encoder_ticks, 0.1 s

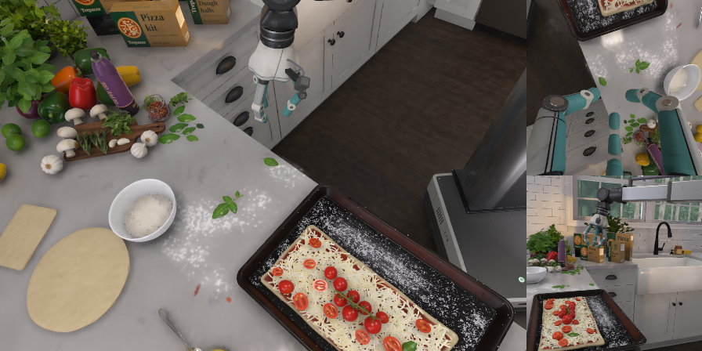R joints 92 201 192 10 -80 -1, 68 -879 231, 16 -19 -97, -3 -98 18, 41, tips 0 -31 146, 24 14 146, -23 14 146. Torso joints 904. Camera 571 -828 765, -54 -11 -84, 1 99 -14
3089,201,192,2161,1142,2032,41,0,-31,146,24,14,146,-23,14,146,904

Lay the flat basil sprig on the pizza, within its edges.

3078,212,203,2172,1160,1787,42,0,-30,146,27,15,147,-26,15,146,904
